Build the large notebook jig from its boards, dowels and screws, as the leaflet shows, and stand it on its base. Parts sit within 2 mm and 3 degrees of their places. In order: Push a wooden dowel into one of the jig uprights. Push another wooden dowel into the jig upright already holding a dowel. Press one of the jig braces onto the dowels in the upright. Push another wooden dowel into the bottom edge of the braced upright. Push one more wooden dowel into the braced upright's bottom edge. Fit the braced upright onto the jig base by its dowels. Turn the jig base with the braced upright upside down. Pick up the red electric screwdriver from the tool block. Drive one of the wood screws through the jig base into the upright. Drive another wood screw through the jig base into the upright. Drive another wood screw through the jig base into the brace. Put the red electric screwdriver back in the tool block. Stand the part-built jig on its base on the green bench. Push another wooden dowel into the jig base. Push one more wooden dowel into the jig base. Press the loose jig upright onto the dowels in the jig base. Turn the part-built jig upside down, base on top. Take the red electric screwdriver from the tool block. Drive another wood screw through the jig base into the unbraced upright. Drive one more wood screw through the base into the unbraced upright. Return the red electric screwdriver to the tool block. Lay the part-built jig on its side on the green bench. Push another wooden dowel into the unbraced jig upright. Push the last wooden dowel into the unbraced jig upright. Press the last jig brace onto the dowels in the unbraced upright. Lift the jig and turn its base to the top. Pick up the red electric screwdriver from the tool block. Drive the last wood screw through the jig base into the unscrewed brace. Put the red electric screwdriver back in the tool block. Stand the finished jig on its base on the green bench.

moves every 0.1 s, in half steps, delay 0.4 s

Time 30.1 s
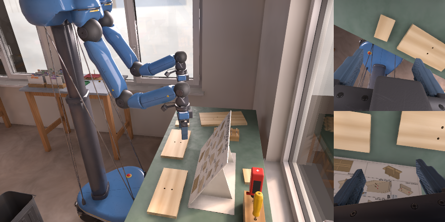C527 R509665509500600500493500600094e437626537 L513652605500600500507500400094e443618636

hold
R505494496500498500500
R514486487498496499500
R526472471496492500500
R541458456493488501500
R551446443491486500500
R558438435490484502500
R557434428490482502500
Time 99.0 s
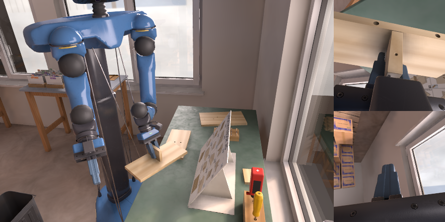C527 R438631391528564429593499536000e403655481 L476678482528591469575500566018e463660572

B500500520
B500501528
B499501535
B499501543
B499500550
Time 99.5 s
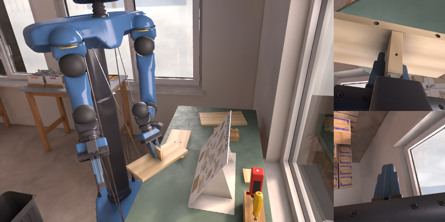C527 R444631392531564430592499539000e406655480 L479678484529591470573500569018e463660573

B499500556
B499501561
B500501566
B500501571
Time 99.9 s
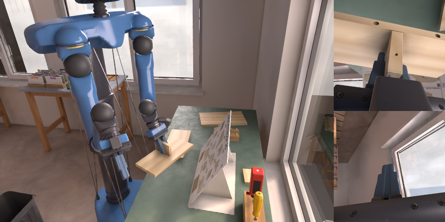C527 R466631398539564434586499550000e417655481 L489678494533591474563500578018e461660580

B499501575
B498501577
B499501579
B499501580
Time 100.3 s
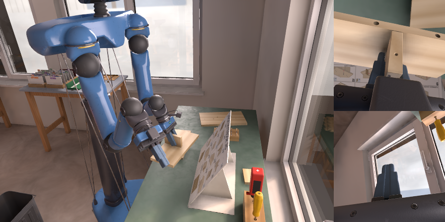C527 R500631413552564444574499567000e435655484 L503678511537591481546500589018e458660591

B499501580
B499501580
B499501579
B499501576
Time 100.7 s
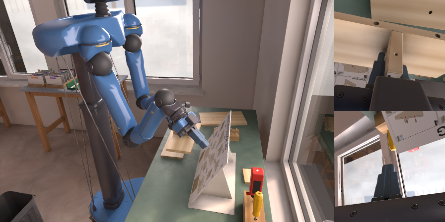C527 R535631440564564458556499583000e455655493 L514678536541591491523500597018e451660602

B499501573
B499501570
B499501566
B499500560
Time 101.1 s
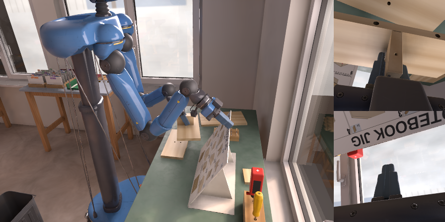C527 R562631474572564475534499594000e472655506 L519678563542591501499500600018e442660611

B499500554
B499501547
B500501541
B500500534
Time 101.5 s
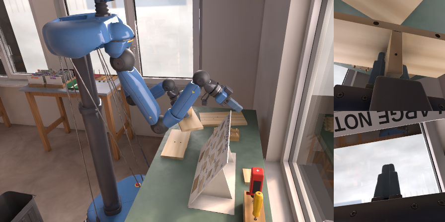C527 R578631508576564490514499599000e483655520 L518678585541591509478500598018e432660617

B500500526
B500500518
B500500509
hold
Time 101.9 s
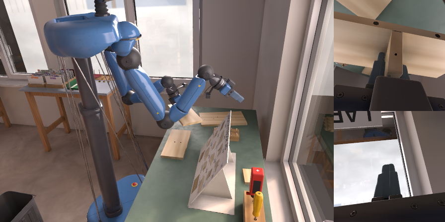C527 R585631530577564500501499600000e489655530 L514678599539591515466500594018e426660619

hold
hold
hold
hold
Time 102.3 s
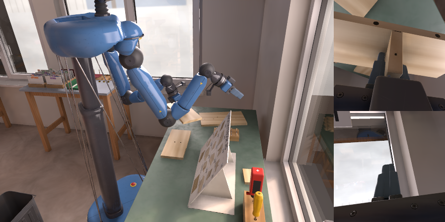C527 R586631536577564503498499600000e490655533 L513678603539591516463500593018e424660620

L501498507495494502500
L502498514487488504500
L505496525473480509500
L510496537465472511500
L513498545459466515500
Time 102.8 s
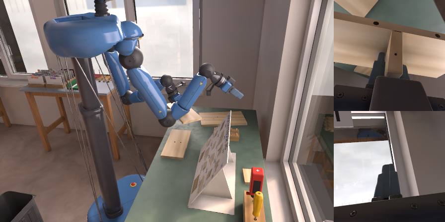C527 R586631536577564503498499600000e490655533 L513678603539591516462500593018e424660620

L512498547453462517500
L514496548454462515500
L514496548454462515500
L514494548453462517500
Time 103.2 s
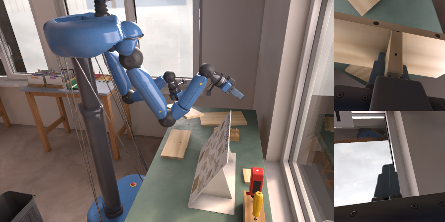C527 R586631536577564503498499600000e490655533 L515678609530595500446517582018e429659624

L516494548453462517500
L518492548454462515500
L518494548453462517500
L518496548452462516500
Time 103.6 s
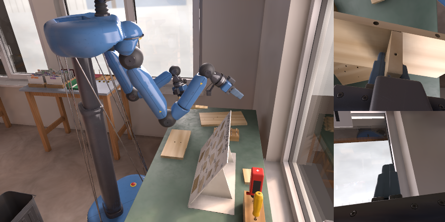C527 R586631536577564503498499600000e490655533 L518678620522594473422534552018e434658631

L517500549452460516500
L519510550453460517500
L522520549454462515500
L521530551454462515500
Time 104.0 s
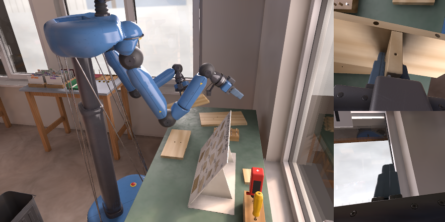C527 R586631536577564503498499600000e490655533 L523677631523581446407535513018e437656640

L521534551454464515500
L517536542462470512500
L512536533470476510500
L508534520482484504500
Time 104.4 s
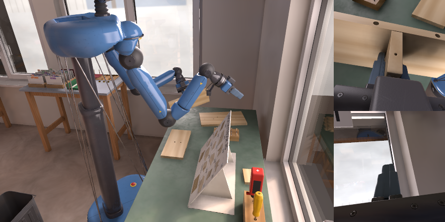C527 R586631536577564503498499600000e490655533 L527681642533561428406520473018e438654647

L503532508493494501500
L499528502
L498520499500500500500
L498512499
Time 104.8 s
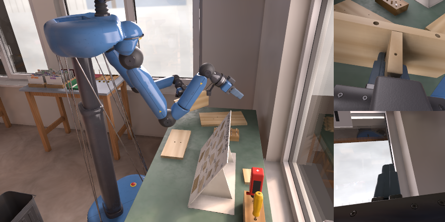C527 R586631536577564503498499600000e490655533 L531689651545544422413502450018e439652652

L498506499
hold
hold
hold
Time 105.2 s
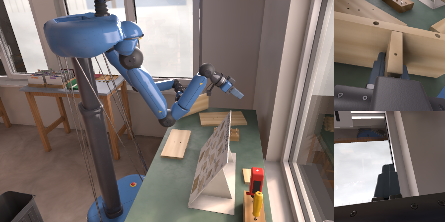C527 R586631536577564503498499600000e490655533 L531695651546543422414500449018e440652653

R499514506501502503517
R496530516501504507500
R492556529501506512500
R489578539501510516500
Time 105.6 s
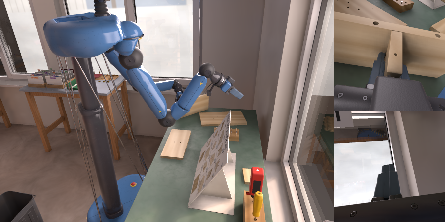C527 R586631536577564503498499600000e490655533 L531695651546542422414500449018e440651653

R488594546501512521500
R487602552502512523500
R486606554503512524500
R486606554503512524500
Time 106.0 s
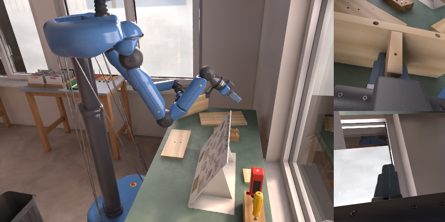C527 R584643542571571499503498600008e485657536 L531695651546542422414500449018e440651653

R484604553502512523500
R484602553502512523500
R486596549503512521500
R489584544502510519500
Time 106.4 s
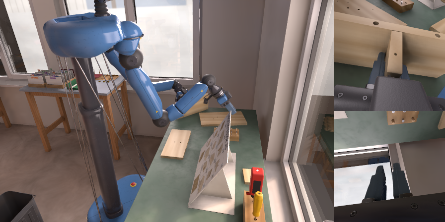C527 R581667554557582494513498599017e481658539 L531695651546542422414500449018e440651653

R491560531503508513500
R493536519503504508500
R497516510
R500504504
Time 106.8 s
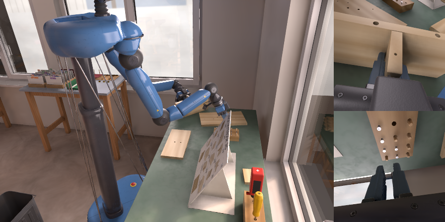C527 R578688565542590490522500598017e482657543 L531695651546542422414500449018e440651653

hold
hold
hold
hold
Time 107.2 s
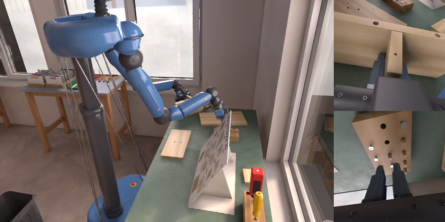C527 R577693567538592491524500597017e483657544 L531695651546542422414500449018e440651653

hold
R501500498
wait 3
R501504503
R500512504499500502500
R499520506
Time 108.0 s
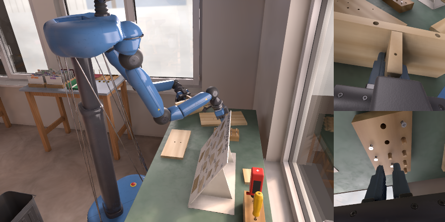C527 R577693567538592491524500597017e483657544 L531695651546542422414500449018e440651653

R499526506
R499528502
R500524500
R500518500
R500512500
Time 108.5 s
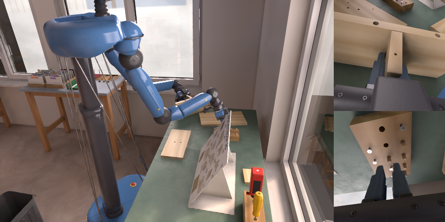C527 R577697568538592490524500597017e483657544 L531695651546542422414500449018e440651653

hold
hold
R500500500500500500483
hold
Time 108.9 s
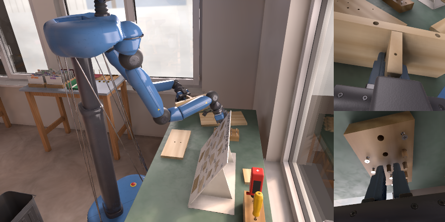C527 R578701568538592490524500597017e482657544 L531695651546542422414500449018e440651653

hold
hold
hold
hold
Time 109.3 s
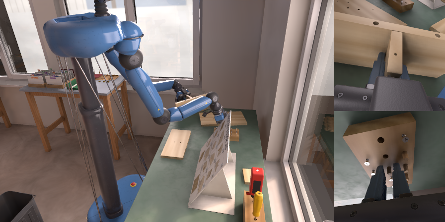C527 R577702568537592490524500597015e482657544 L531695651546542422414500449018e440651653

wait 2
R500492500
R499486502
R498476504500498500500
R495466509500496500500
R487460529500490500500
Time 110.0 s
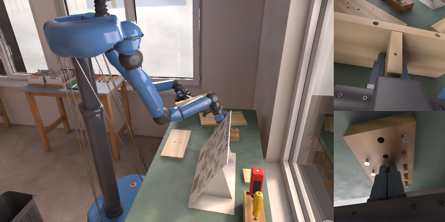C527 R577702568537592490524500597006e482657544 L531695651546542422414500449018e440651653

R479460550500482500500
R469460574500472500500
R463462591502466501500
R459464598502464501500
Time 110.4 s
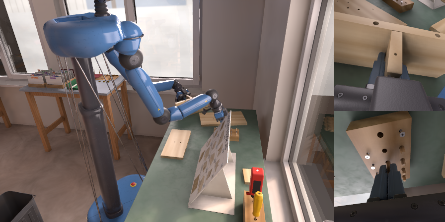C527 R577696570538592491521500598006e482657545 L531695651546542422414500449018e440651653

R457464602500462500500
R457462602500462500500
R455464601502462501500
R455464601502462501500
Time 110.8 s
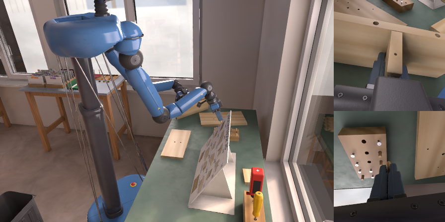C527 R569687587539592500499500600006e481657549 L531695651546542422414500449018e440651653

R458462600500462500500
R456464599499462502500
R454464600502462501500
R455464601502462501500
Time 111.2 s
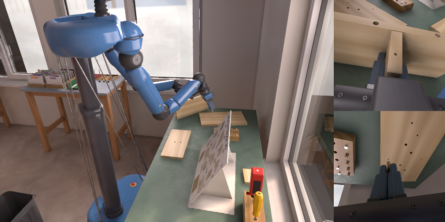C527 R559679610537592512470500595006e481655556 L531695651546542422414500449018e440651653

R457464597500464500500
R461474586500468500500
R466488570502472501500
R478504547502482501500
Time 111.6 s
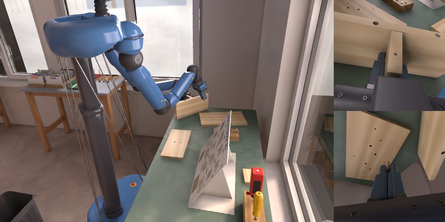C527 R549671632532592522444500583006e483650567 L531695651546542422414500449018e440651653

R489518526500490500500
R496520512
R499516502
hold
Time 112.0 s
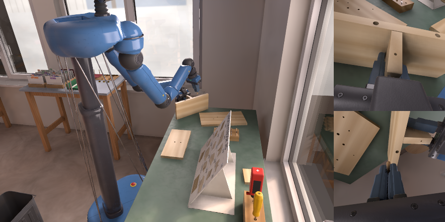C527 R540666650526592529426500568006e483646575 L531695651546542422414500449018e440651653

hold
R500500500
hold
hold
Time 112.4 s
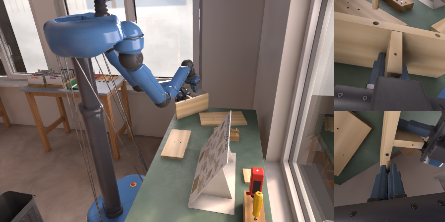C527 R540670652525592529424500565006e482647574 L531695651546542422414500449018e440651653

R500502500
R500506500
R499510497
R499510497501500498500
R500510500
R500510500
R500510500
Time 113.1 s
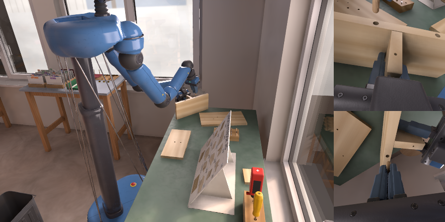C527 R539671652525592529424500565006e482647574 L531695651546542422414500449018e440651653

R500510500
R500510500
R500510500
R500510500
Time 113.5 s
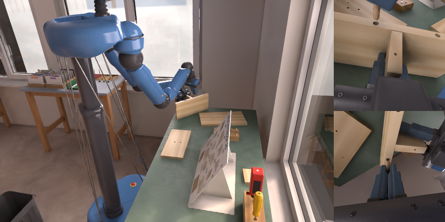C527 R539674652526592530424500565006e481648573 L531695651546542422414500449018e440651653

R500512500
R500514500
R498516499
R498520499
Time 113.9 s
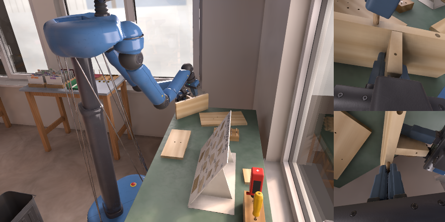C527 R540676652526592530424500566006e481648573 L531695651546542422414500449018e440651653

R498522499
R498524499
R498526499
R502500501499500502500 L502500501500500500500
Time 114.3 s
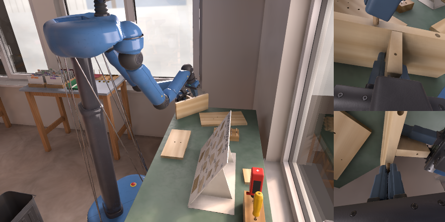C527 R540676652527591530424500566006e481649572 L531695651546542422414500449018e440651653

R500498500
hold
hold
hold
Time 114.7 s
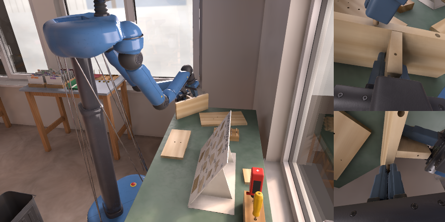C527 R540677652527591531425500566006e481649572 L531695651546542422414500449018e440651653

hold
R498498499499500502500
R498498499499500502511
hold
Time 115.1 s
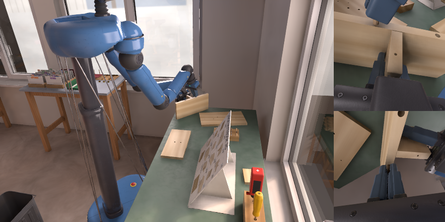C527 R540677652527592530425500566006e481649572 L531695652546542422414500449018e440651653

hold
hold
hold
hold
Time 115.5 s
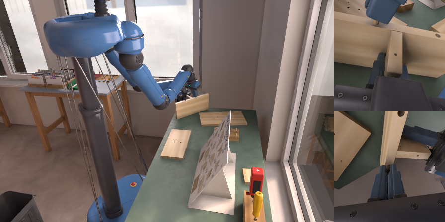C527 R540677652526592530425500566006e481648572 L531695652546542422414500449018e440651653

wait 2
R502496501
R503490504
R505484507498498499500
R507482508
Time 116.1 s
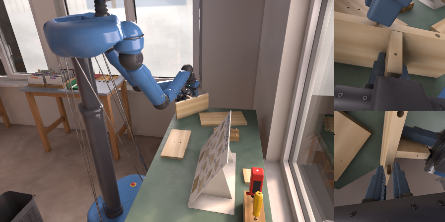C527 R540677652526592530425500566017e481648572 L531695652546542422414500449018e440651653

R506484505
R505490503
R504494502
hold
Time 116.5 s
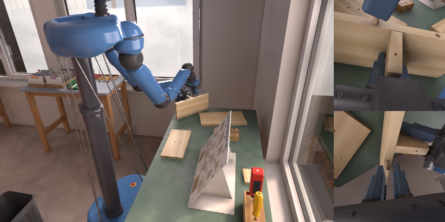C527 R541674653526592530424501565017e482647574 L531695652546542422414500449018e440651653

hold
R500498500500500500483
hold
hold
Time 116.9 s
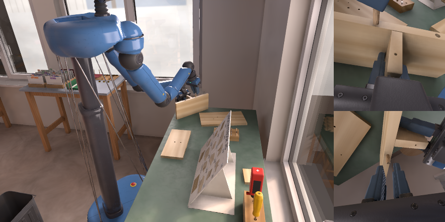C527 R541673654526592529424501565017e483646575 L531695652546542422414500449018e440651653

hold
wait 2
R500504500
R500510500
R500518500
